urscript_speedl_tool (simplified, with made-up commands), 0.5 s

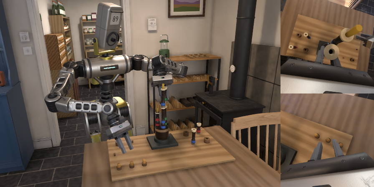R -80 559 878, 39 83 -39, -70 -1 -71, 34. L 116 389 1086, 11 87 -49, -97 0 -23, 20. Base. Camera 658, -1 31 95, 100 4 0

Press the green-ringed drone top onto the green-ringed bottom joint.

right: speedl(in_tool([0.000, 0.000, 0.000, 0.00, 0.00, 0.00]), a=5)
right: rq_move(177)
left: speedl(in_tool([-0.032, 0.002, 0.048, -0.01, -0.03, -0.01]), a=5)
left: rq_move(255)
set_base([0.000, 0.000, 0.000])
